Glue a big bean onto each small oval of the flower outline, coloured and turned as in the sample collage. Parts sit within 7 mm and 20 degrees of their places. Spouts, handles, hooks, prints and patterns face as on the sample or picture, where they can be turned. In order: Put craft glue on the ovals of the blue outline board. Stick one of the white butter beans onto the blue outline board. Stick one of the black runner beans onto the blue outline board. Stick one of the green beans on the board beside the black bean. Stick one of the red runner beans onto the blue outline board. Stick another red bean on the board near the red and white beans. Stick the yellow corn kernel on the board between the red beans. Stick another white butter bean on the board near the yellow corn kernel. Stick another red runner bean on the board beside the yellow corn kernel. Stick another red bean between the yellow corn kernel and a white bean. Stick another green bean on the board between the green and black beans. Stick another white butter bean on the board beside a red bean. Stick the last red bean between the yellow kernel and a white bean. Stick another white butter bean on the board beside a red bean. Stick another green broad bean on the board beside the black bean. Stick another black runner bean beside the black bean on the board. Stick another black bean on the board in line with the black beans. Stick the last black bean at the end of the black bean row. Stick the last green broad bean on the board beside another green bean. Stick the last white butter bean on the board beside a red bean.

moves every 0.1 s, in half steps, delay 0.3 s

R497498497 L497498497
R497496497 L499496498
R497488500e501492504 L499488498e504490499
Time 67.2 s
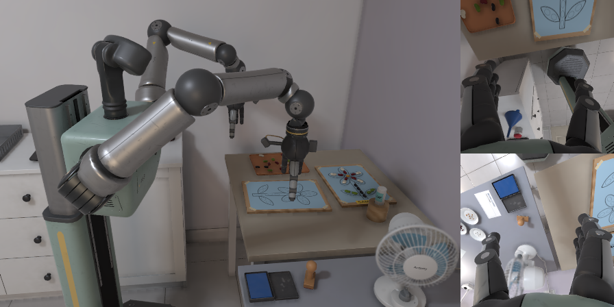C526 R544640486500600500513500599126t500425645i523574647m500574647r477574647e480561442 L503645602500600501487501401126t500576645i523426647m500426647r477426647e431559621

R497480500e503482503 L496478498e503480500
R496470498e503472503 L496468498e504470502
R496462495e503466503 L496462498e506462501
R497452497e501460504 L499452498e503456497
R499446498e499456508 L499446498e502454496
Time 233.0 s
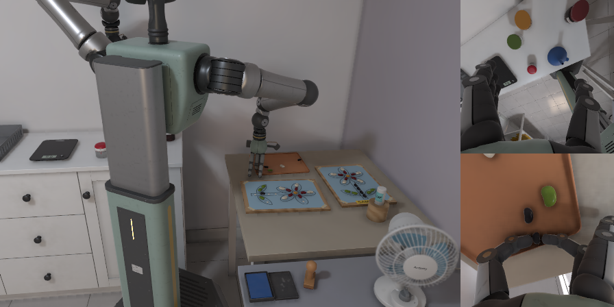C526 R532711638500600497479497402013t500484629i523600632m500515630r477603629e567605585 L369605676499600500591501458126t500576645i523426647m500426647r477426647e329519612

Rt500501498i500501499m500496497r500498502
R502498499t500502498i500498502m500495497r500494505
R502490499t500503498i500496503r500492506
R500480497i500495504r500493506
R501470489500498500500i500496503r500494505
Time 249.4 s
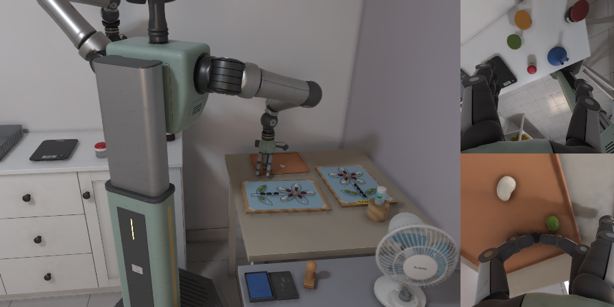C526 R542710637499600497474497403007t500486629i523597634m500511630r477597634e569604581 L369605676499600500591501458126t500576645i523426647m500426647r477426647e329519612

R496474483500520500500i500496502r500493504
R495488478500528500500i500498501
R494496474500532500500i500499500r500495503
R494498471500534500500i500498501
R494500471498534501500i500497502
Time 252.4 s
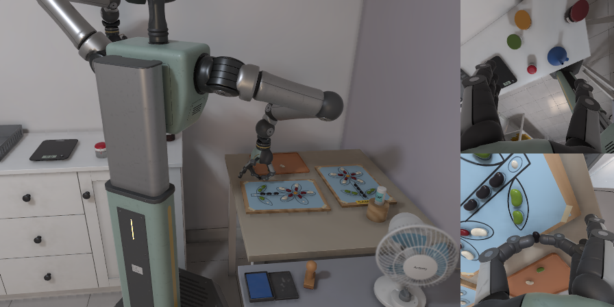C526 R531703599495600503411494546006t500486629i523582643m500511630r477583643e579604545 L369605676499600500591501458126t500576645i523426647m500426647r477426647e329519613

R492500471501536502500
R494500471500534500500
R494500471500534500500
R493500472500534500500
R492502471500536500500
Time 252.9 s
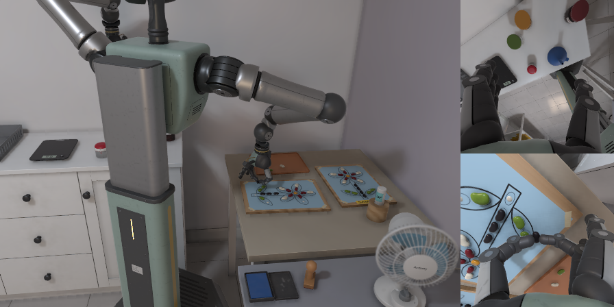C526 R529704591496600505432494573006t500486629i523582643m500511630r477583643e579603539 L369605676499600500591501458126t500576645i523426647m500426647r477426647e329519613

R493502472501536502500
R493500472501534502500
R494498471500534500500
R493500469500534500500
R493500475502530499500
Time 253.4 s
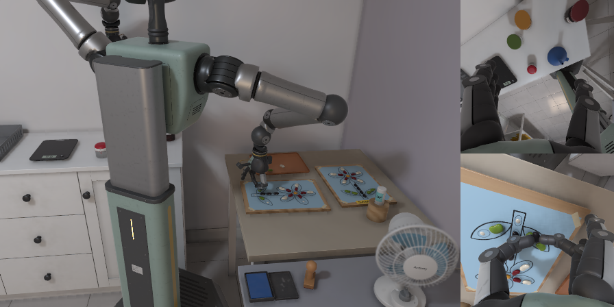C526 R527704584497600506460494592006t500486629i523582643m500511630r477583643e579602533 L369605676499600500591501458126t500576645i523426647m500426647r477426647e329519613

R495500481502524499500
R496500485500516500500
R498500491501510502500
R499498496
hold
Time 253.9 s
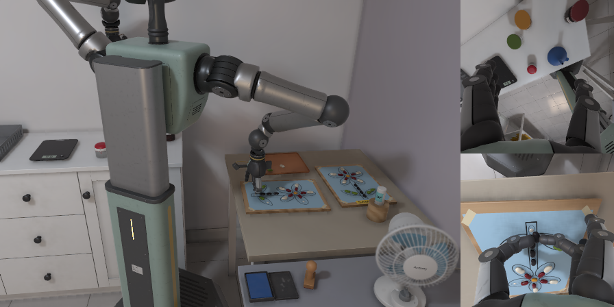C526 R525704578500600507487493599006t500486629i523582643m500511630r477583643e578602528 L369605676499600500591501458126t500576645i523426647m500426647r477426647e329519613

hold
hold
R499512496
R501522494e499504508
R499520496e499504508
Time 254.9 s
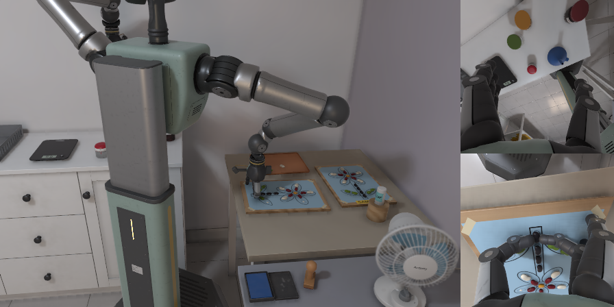C526 R525708576499600508493492599006t500487629i523583643m500511631r477583642e578602528 L369605676499600500591501458126t500576645i523426647m500426647r477426647e329519613

Rt500498500m500501500
Rt500497500m500502500
Rt500498500m500503500
Rt500499500i500498501m500502500
hold
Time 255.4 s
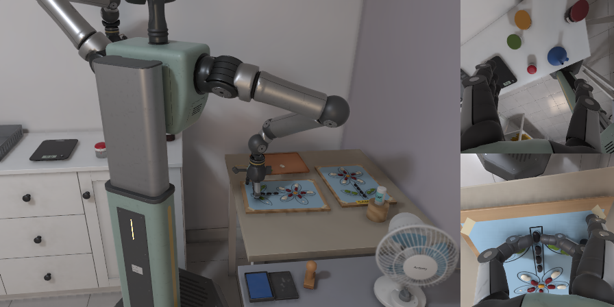C526 R525708576499600508493492599009t500485629i523583642m500512631r477583642e578601527 L369605676499600500591501458126t500576645i523426647m500426647r477426647e329519613

R500502497t500499500i500497502r500498501
R500494497m500501500
R501486502i500496502
R504476512t500499500
R509470526i500509495m500502500r500508495
R517476546497500500500i500514492r500514491
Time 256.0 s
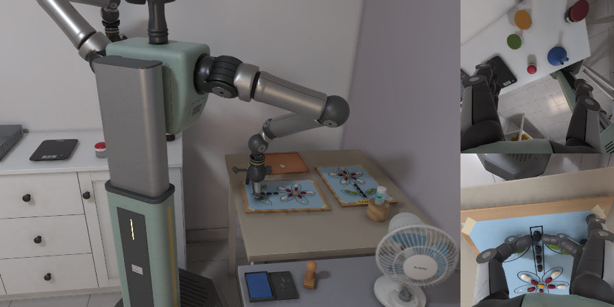C526 R525708576499600508493492599013t500483629i523583643m500514631r477583643e578601527 L369605676499600500591501458126t500576645i523426647m500426647r477426647e329519613

R524486568i500517489r500516490
R530494584i500513490r500513491
R535500593497500500500r500508494
R537504599i500506495
R535504600r500503497
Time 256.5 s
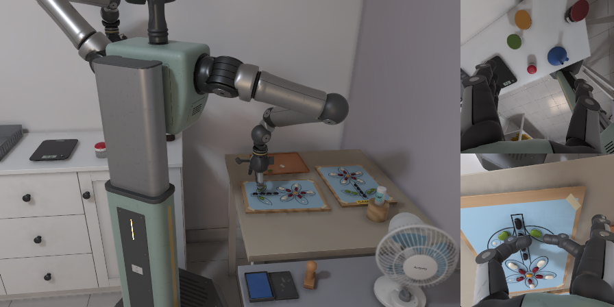C526 R529702586500600507493493600016t500482629i523593637m500516631r477594636e579602535 L369605676499600500591501458126t500576645i523426647m500426647r477426647e329519613

R536504597499498498500r500502498e490506576
R534504596
R530504584499500498500r500503498
R524506568
R517504546500500500500r500502498
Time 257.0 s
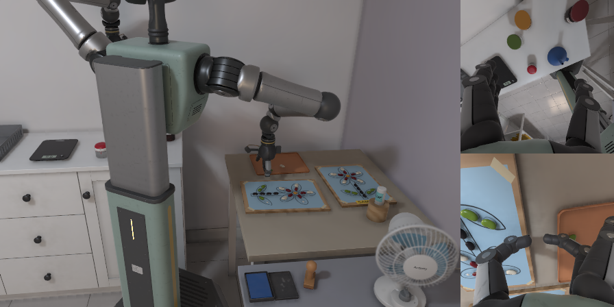C526 R539703613500600504492496600017t500482629i523603629m500517631r477601631e578605553 L369605676499600500591501458126t500576645i523426647m500426647r477426647e329519613

R510500525
R506498511
hold
hold
hold
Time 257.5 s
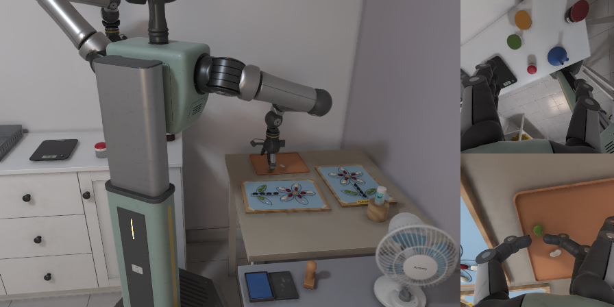C526 R546705630500600503492497600017t500482629i523603629m500517631r477603629e575607566 L369605676499600500591501458126t500576645i523426647m500426647r477426647e329519612

R499508498
R497518500
R496520501
R497518500
R499516498
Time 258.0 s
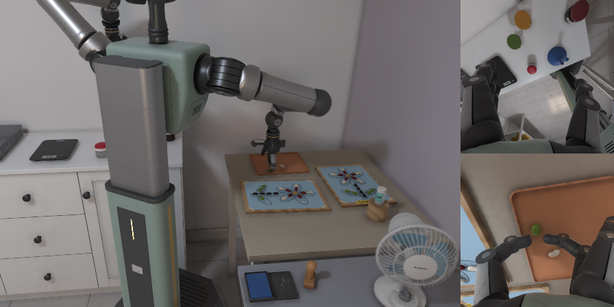C526 R546706630500600503492497600017t500482629i523603629m500517631r477603629e574607566 L369605676499600500591501458126t500576645i523426647m500426647r477426647e329519612

R500512497
hold
hold
Rt500501501m500498500
Rt500504501m500495500
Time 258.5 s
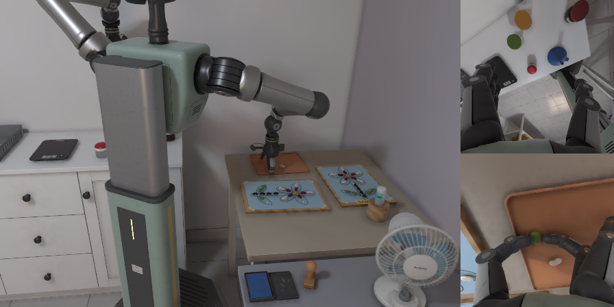C526 R546710631500600503492497600017t500482629i523603629m500517631r477603629e573610567 L369605676499600500591501458126t500576645i523426647m500426647r477426647e329519612

Rm500495500
Rt500504500m500495499
Rt500499500m500499499
Rt500501499i500499501m500496498r500497502
Rt500502498i500495504m500494497r500494505
R500492500i500493506r500494505
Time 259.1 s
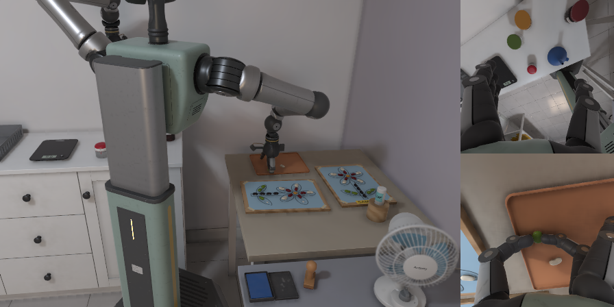C526 R546710631500600504492496600010t500485629i523603629m500513631r477603629e573610567 L369605676499600500591501458126t500576645i523426647m500426647r477426647e329519612

R500482497t500503498i500493505r500494505
R499470496500496500500i500494505r500494505
R498464491500494500500i500494505r500493505
R499470483500488500500i500493504r500493504
R497478477500480500500i500497502r500493504
R497488468500472500500i500498501r500493504
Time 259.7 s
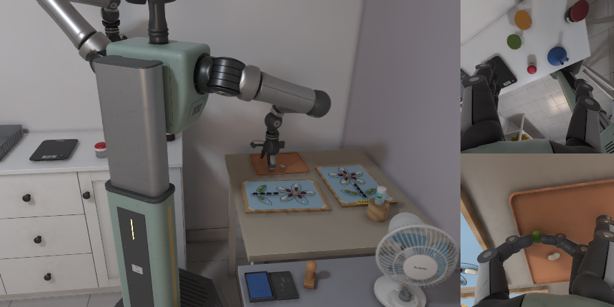C526 R545707630500600504491496600010t500484629i523595636m500512630r477595635e574608566 L369605676499600500591501458126t500576645i523426647m500426647r477426647e329519612

R495496463501466502500i500496502r500494503
R496500460501464502500
R494500458501464502500
R496500460500464500500i500496502m500495498r500499501e510486474
R496500460500464500500
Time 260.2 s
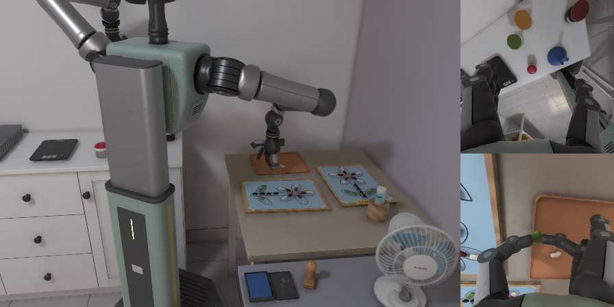C526 R544702623499600504467496594010t500484629i523587640m500512631r477584642e577605560 L369605676499600500591501458126t500576645i523426647m500426647r477426647e329519612

R494500461501464502500
R494500458501466502500
R496500457500466500500
R494500458500464500500
R494502458501464502500
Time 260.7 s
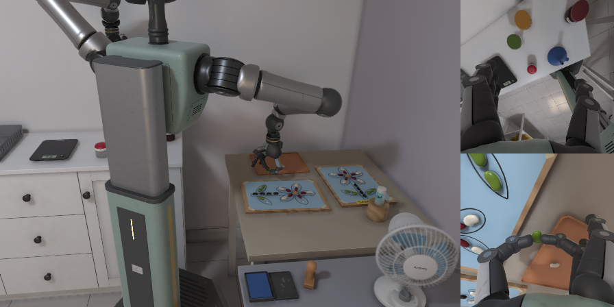C526 R543702612497600504437495577010t500485629i523583643m500513631r477582643e579602552 L369605676499600500591501458126t500576645i523426647m500426647r477426647e329519612

R496502460501464502500
R496500460501464502500
R496500460500464500500
R496502460500464500500
R494502458500464503500
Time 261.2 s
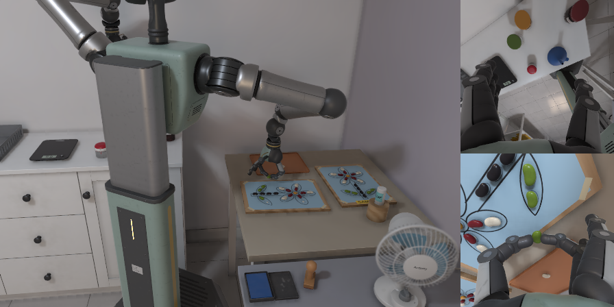C526 R541703601495600504414494551010t500485629i523583643m500513631r477582643e580600543 L369605676499600500591501458126t500576645i523426647m500426647r477426647e329519613

R494502458500464503500
R496500460500464500500
R496500460500464500500
R494502458500466500500
R494502458498466501500
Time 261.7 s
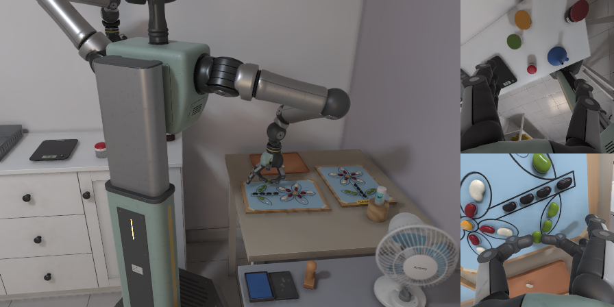C526 R539703590492600501402492519010t500485629i523583643m500513631r477582643e580598534 L369605676499600500591501458126t500576645i523426647m500426647r477426647e329519613

R496500460500464503500
R494500461501464502500
R494502458500464500500
R494502458498464501500
R496500460498464501500
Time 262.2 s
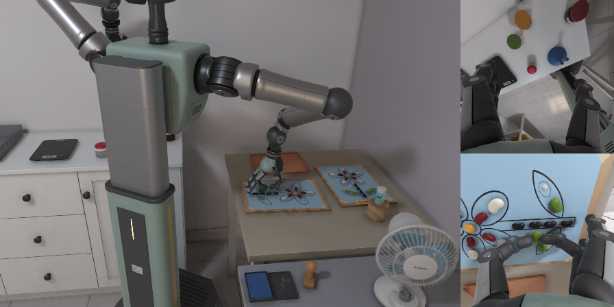C526 R538704579491600499402491485010t500485629i523583643m500513631r477582643e580595527 L369605676499600500591501458126t500576645i523426647m500426647r477426647e329519613

R496500460498464501500
R496500460500466500500
R495500465500470500500
R496500470498476501500
R496500480498482501500
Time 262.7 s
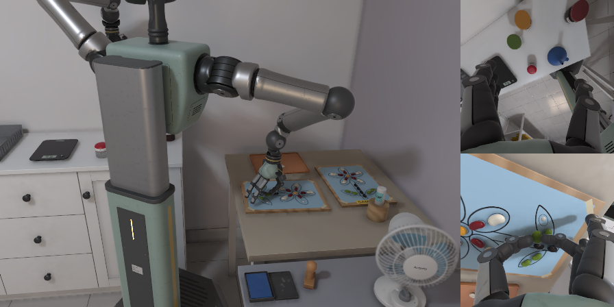C526 R536704569491600495411490455010t500485629i523583643m500513631r477582643e579593521 L369605676499600500591501458126t500576645i523426647m500426647r477426647e329519613

R498498488500490500500
hold
R500500497
hold
hold
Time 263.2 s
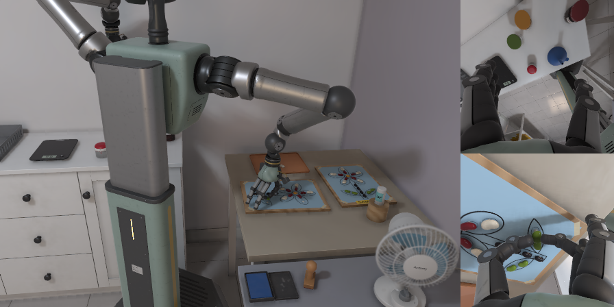C526 R536704562492599493423490438010t500485629i523583643m500513631r477582643e578591518 L369605676499600500591501458126t500576645i523426647m500426647r477426647e329519613

R499508498
R499518498
R499518498
R500512500m500496498
Rt500501499m500499499
Rt500499500m500501500
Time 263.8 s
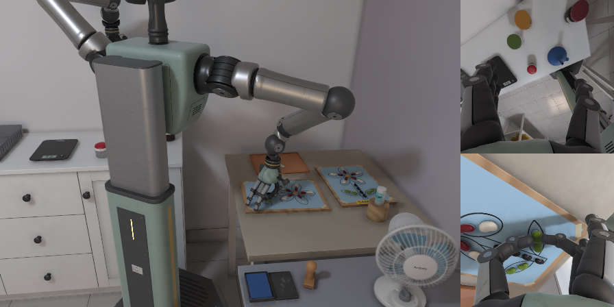C526 R536707562492599493422490438010t500485629i523583643m500513631r477582643e578592518 L369605676499600500591501458126t500576645i523426647m500426647r477426647e329519613

hold
Rt500498500m500501500
Rt500498500m500502500
Rt500497500m500503500
Rt500499500m500502500
R499498498t500499500
R499492498
R498484501
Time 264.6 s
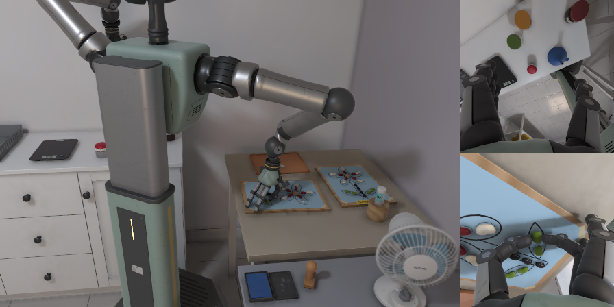C526 R536708562492599493422489438014t500483629i523583643m500515631r477582643e578593519 L369605676499600500591501458126t500576645i523426647m500426647r477426647e329519613

R503474513i500507496m500501500r500507496
R509470526i500512492r500513492
R515478547500502500500i500513491r500515490e508500532
R520488569500504500500i500511492r500512491e511510551
R524494586500504500500i500507495r500509493
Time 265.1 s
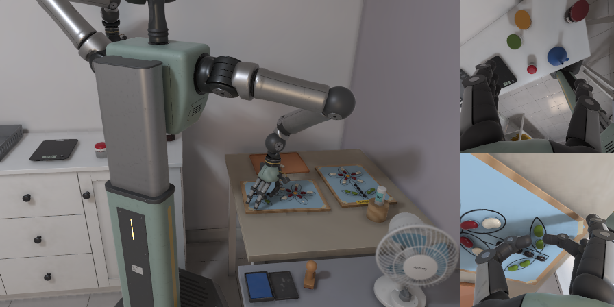C526 R536704564492599493422490438016t500482629i523586641m500516631r477585641e578592519 L369605676499600500591501458126t500576645i523426647m500426647r477426647e329519613

R526500595500504500500i500505497
R530502600500504500500i500504497
R531502601500504500500i500503497r500501499
R530502600500504500500i500502498
R528502601502504499500
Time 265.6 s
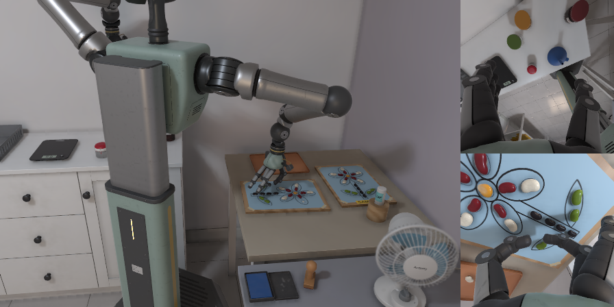C526 R543702586492599494420490440017t500482629i523600631m500517631r477602630e580595532 L369605676499600500591501458126t500576645i523426647m500426647r477426647e329519613

R527504599502504499500r500501499e489510581
R530504600500506500500
R529504598
R527504597502504499500
R526502585502504499500
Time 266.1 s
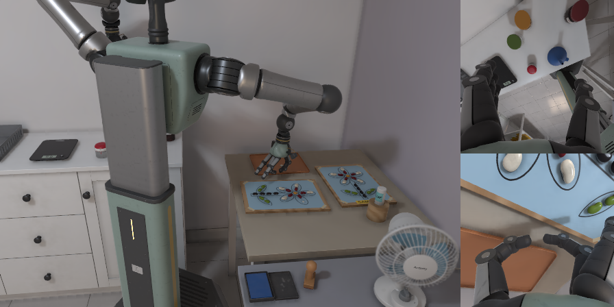C526 R552703614491599494418489444017t500482629i523603629m500517631r477602629e579600554 L369605676499600500591501458126t500576645i523426647m500426647r477426647e329519613

R520502566
R514500545502502499500
R507498525
R503498510
R501500502
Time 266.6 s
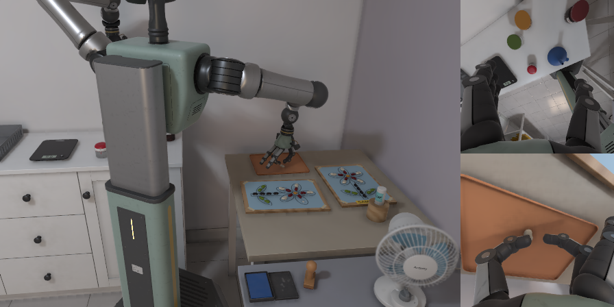C526 R560704638491599494416489446017t500482629i523603629m500517631r477603629e573603575 L369605676499600500591501458126t500576645i523426647m500426647r477426647e329519612

R500500497500500500500
hold
R499500498
R500508500
R502518499
R502522499500498500500
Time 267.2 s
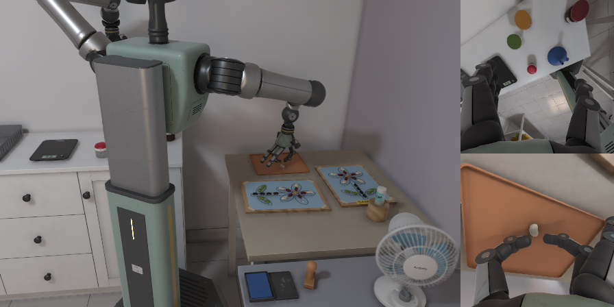C526 R561704640491599494416490447017t500482629i523603629m500517631r477603629e571603578 L369605676499600500591501458126t500576645i523426647m500426647r477426647e329519612

R502522499
R500516497
R500510497
R499504498
hold
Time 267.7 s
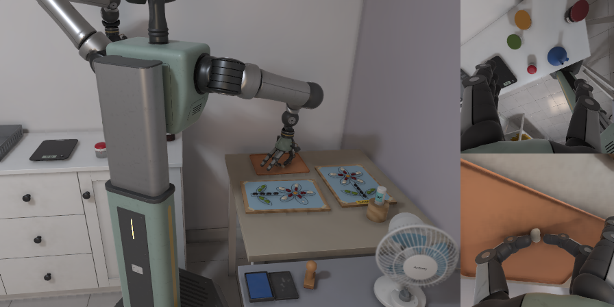C526 R561709640491599494417490446017t500482629i523603629m500517631r477603629e570605579 L369605676499600500591501458126t500576645i523426647m500426647r477426647e329519612

Rt500501501m500498500
R500500497t500505501m500495500
Rm500495500
Rt500504500m500495500
Rt500499499m500498498r500500501
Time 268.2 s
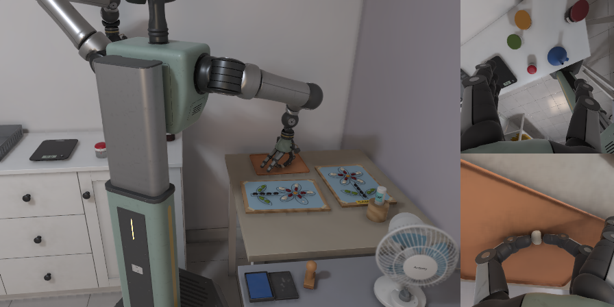C526 R561711640492599494416490446016t500482629i523603629m500516631r477603629e570606579 L369605676499600500591501458126t500576645i523426647m500426647r477426647e329519612

Rt500501498i500496504m500494496r500496504
R500500497i500494505r500494505
R500492497t500503499i500494505m500495498r500492506
R500480497i500494505r500493505
R501470492i500494505r500494505
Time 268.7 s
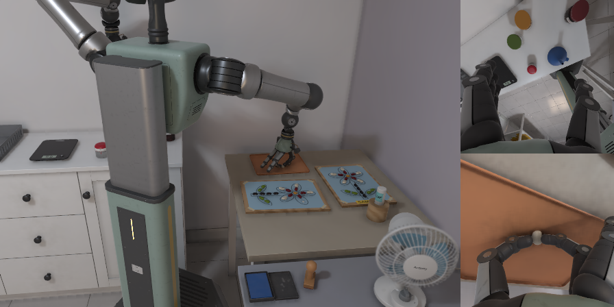C526 R561711640492599494417490446011t500484628i523601630m500513630r477601630e570606579 L369605676499600500591501458126t500576645i523426647m500426647r477426647e329519612

R503464482500502500500i500493505m500495498r500493504
R507468461i500496503r500493504
R510474440500504500500
R514486419500506500500i500498501r500494504
R515496405500508500500
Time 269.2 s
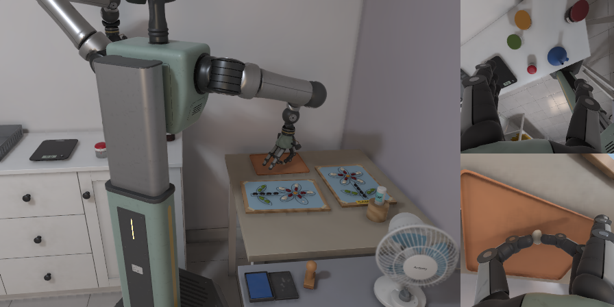C526 R561705638491599494416490446010t500485628i523593637m500513631r477592638e572603576 L369605676499600500591501458126t500576645i523426647m500426647r477426647e329519612

R516502396500508500500e525482410
R518502395500508500500t500503499i500497502r500498501e519478407
R516502396501508502500e512482410
R515504395500506500500e507480407
R516504396500506500500e502476413
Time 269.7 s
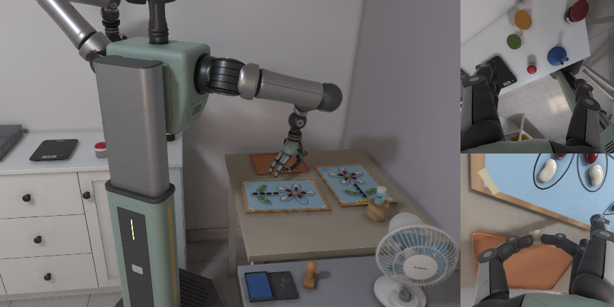C526 R565702613492600495413490452010t500485629i523589640m500513631r477583643e579599555 L369605676499600500591501458126t500576645i523426647m500426647r477426647e329519612

R518504395498508501500
R515502398498508501500
R513502399500506500500
R512502410500506500500
R510502427500506500500
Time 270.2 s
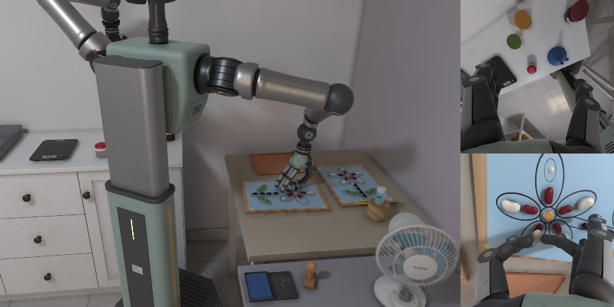C526 R569704584491599495410490459010t500485629i523586641m500513631r477583643e580592529 L369605676499600500591501458126t500576645i523426647m500426647r477426647e329519613

R508502450
R504500471500502500500
R501500486
hold
hold
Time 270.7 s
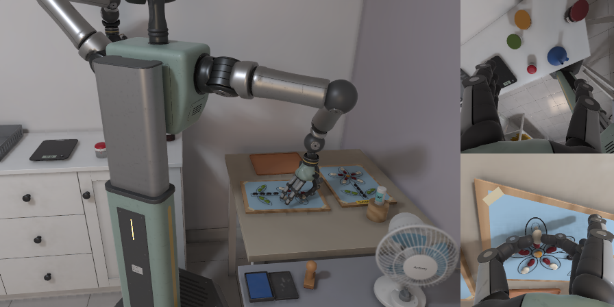C526 R571704565491599496408490463010t500485629i523586642m500513631r477583643e577585512 L369605676499600500591501458126t500576645i523426647m500426647r477426647e329519613

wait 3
R498498501
hold
R497498500
hold
hold
